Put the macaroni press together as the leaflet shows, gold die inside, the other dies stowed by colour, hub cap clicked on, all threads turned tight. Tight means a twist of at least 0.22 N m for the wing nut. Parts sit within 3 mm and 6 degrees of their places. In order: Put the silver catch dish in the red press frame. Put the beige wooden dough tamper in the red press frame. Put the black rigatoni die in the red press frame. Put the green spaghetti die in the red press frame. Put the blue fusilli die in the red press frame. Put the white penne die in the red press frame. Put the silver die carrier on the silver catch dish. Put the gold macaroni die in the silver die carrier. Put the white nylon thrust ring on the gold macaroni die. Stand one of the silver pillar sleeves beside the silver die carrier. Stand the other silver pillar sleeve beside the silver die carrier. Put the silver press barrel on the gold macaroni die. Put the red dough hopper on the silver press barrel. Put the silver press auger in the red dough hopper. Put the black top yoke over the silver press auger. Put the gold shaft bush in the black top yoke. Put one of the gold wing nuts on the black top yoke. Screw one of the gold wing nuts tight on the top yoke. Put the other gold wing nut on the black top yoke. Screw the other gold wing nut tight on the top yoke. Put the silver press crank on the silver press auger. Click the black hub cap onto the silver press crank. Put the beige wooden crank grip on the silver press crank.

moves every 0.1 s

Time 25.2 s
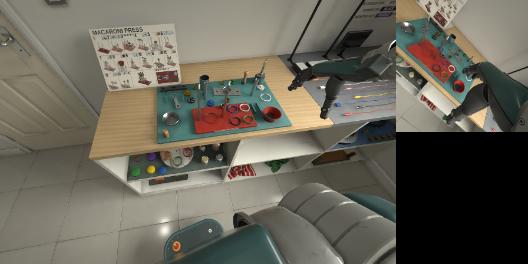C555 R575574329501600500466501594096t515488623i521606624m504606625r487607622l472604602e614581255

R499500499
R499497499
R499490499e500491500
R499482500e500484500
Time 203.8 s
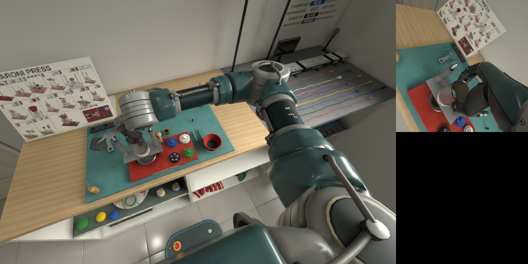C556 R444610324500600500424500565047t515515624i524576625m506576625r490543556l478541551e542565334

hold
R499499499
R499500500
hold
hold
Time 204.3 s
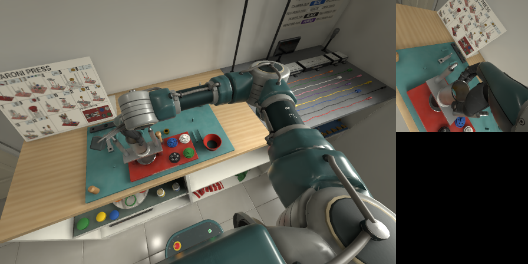C556 R444611324500600500424500565047t515515624i524576625m506576625r490543556l478541551e542565334

Rt503524495
hold
R499500498
R499502498
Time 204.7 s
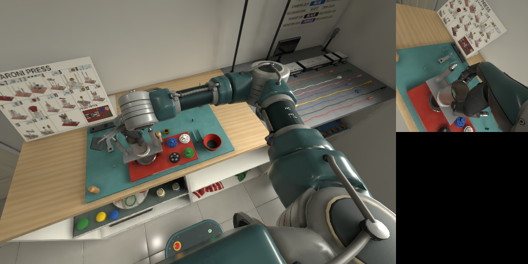C556 R444611324500600500424500565047t516515624i524576625m506576625r490543556l478541551e542565334

R499504499501500500500
R500505499
R500505499
R500505498
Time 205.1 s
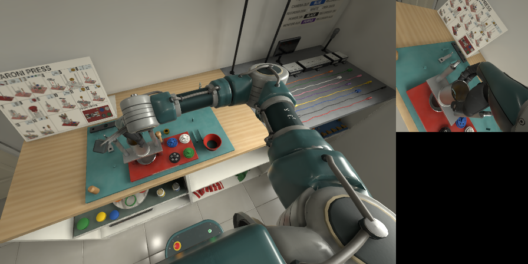C556 R444613324500600501424500565047t516515624i524576625m506576625r490543556l478541551e542567333

R499504499
R499504499
R500504499
R500504498
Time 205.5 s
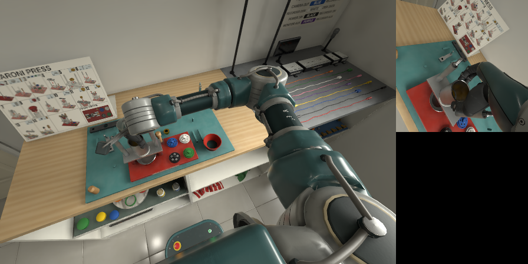C556 R444615324500600501424500565047t516515624i524576625m506576625r490543556l478541551e542568333

R499503498
R499501498
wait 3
Rt500512499i499494500m500494499
Rt500499500i500499500m500499500
Ri500501500m500501500
Rt500499500i500502500m500502500
Rt500499500i500502500m500502500
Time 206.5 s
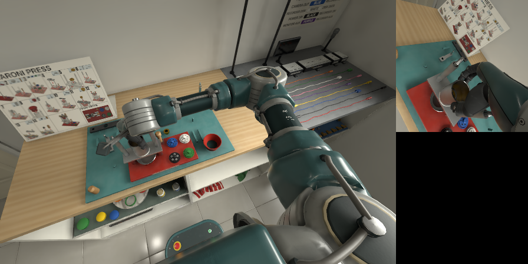C556 R444616324500600501424500565052t516512625i524579626m506579625r490543556l478541551e542568333

Rt500498500i500503500m500503500
Rt500494500i500507500m500507500r500499504l500500502
Rt500496500r500499503l500499503
Rr500498507l501498506
Rr500499504
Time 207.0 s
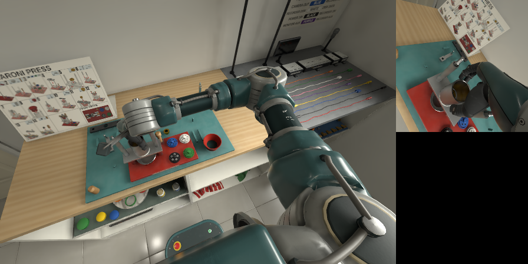C556 R444616324500600501424500565063t516508625i524585626m506585625r490541560l478540555e542568333

Rr500501503l500500503
Rr500500502l500500502
R499499499r500500502
hold
R500496499r500499501l500500501
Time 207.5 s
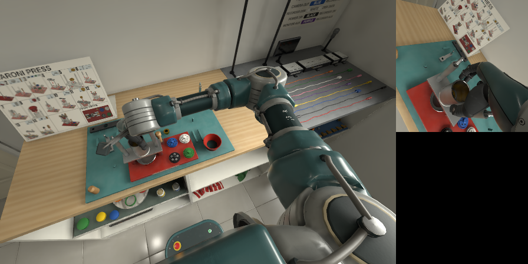C556 R444616324500600501424500565063t515507624i524586626m506586625r490541565l479539559e542568333

R500491498r500499501
R500487498
R499486498r500500501
R499489499
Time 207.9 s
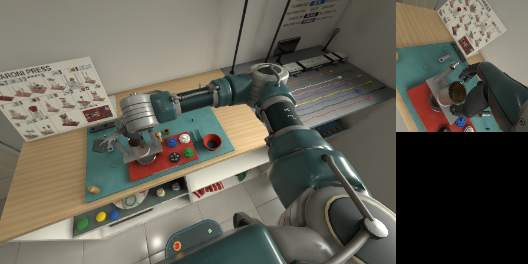C556 R444611324500600501424499565063t515507625i524586626m506586625r490540566l478540559e542566334

R499494499
hold
hold
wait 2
R499501499e500496500
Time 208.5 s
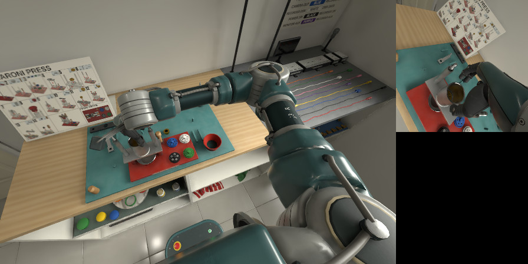C556 R444610324500600501424500565063t515507625i524586626m506586625r490540566l478540559e542565334

Re500494500
Re501494499
R500500498e501496498
Re501494498
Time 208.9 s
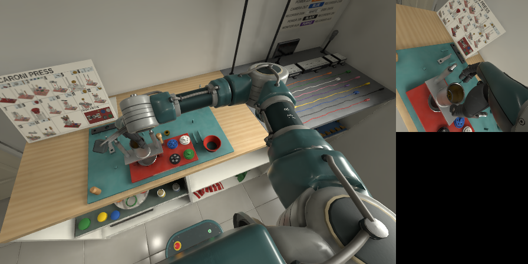C556 R444614324500600501424500565063t515507625i524586626m506586625r490540566l478540559e542567333

Re501493498
Re501491498
Re501492497
Re501491497
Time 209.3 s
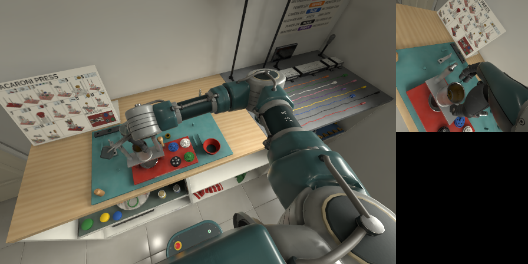C556 R444622324500600501424500565063t515507625i524586626m506586625r490540566l478540559e542571333

Re501491497
Re501491497
Re501491497
R499499498e501491497
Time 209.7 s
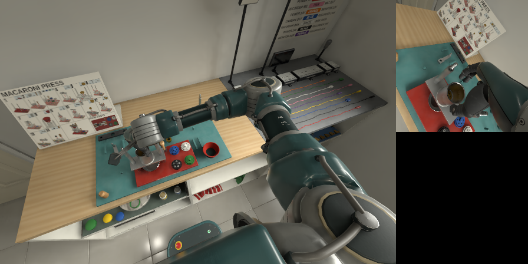C556 R444630324500600501424500565063t515507625i524586626m506586625r490540566l478540559e542575331

Re501491497
Re501491497
Re501493497
R500499498e501495498
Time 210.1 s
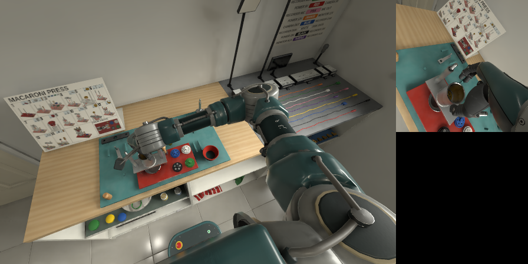C556 R444638324500600501424500565063t515507625i524586626m506586625r490540566l478540559e542580330

Re501496499
hold
hold
hold
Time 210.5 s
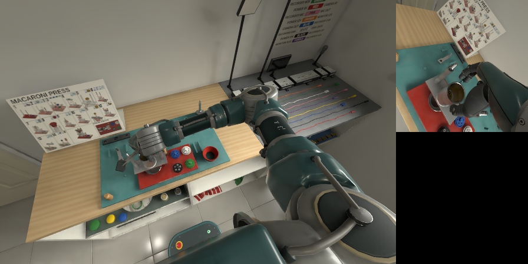C556 R444640324500600501424500565063t515507625i524586626m506586625r490540566l478540559e542580330

hold
R503491500t500495500i500506500m500506500
R510484501t500489500i500511500m500511500
R525487505500502500500t500486500i500514500m500514500
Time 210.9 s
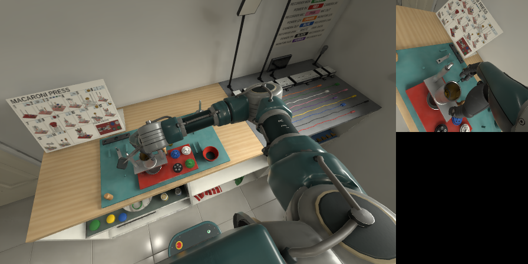C556 R447636325500600501424499565080t515500625i524594626m506594626r490540566l478540559e545579330

R539495509500505500500
R548503512500507500500e547494491
R550510512500507500500e549494487
R550515512500506499500e548496483
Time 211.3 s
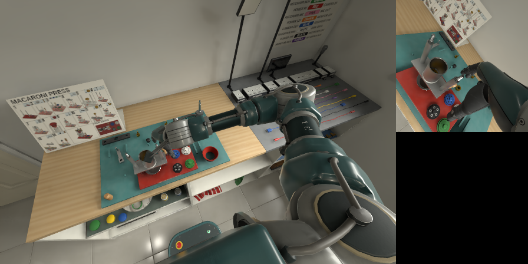C556 R467638330500600501431499572094t515492624i524601626m506601625r490540566l478540559e563577326

R550517512500506499500e547496480
R549518512500507500500e545495478
R549518512500507500500
R549520512500507500500
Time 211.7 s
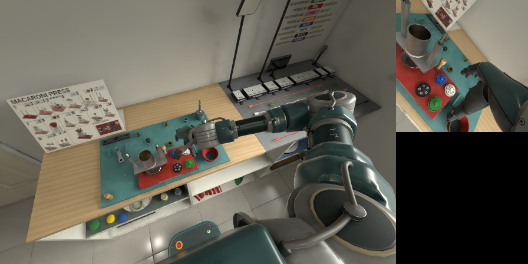C556 R489646336501600501438499578094t515492624i524601626m506601625r490540566l478540559e582575317

R549522512500507500500
R547526511500507499500
R543529510500507499500
R536534509500507500500
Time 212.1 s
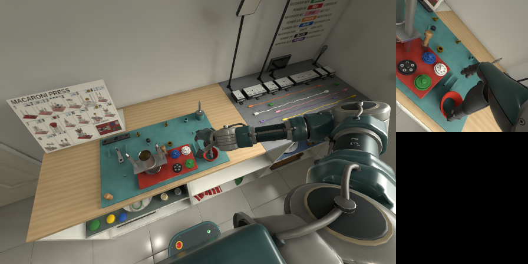C556 R508658341501600501447500584094t515492624i524601626m506601625r490540566l478540559e594574307

R528536507500506500500e507505491
R517531504e500507497
R507522501e497507500
R501512499
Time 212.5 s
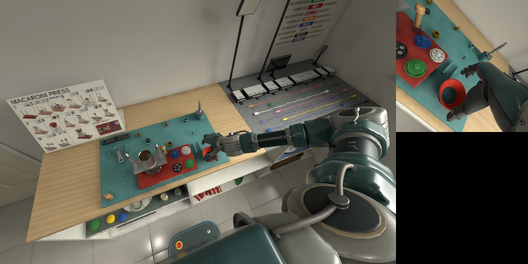C556 R515670342501600501450500587094t515492624i524601626m506601625r490540566l478540559e595576304

hold
hold
hold
R499504499500501500500t500503500i500497500
R499509498t500505501i499498500m500498500r500500499
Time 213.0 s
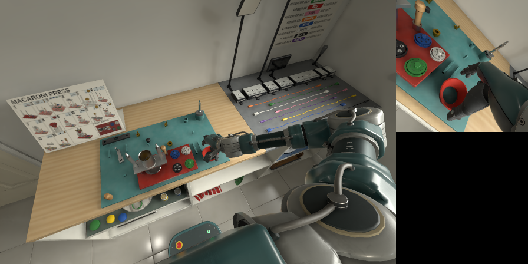C556 R515671343501600501450500587092t516493625i524600626m506601625r490540566l478540559e594577305

R499512498t499501500r500499500
R499512499t500502500
R499509499t500508501i500496501m500496500r500500498l501500499
R500505499t500499500i501500500m500499500r500501500l501500500
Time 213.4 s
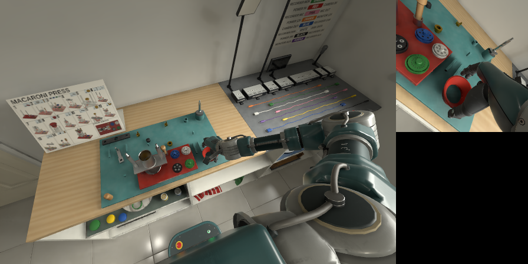C556 R515676343501600501451500587083t515500625i523597626m506597625r490540565l479540559e593580305

Rt500505501i500497500m500496500r500501499l500500499
Rt500511501i500495501m500494500r500500497l500500497
Ri500494501m500494500
Rt500508500r500500497
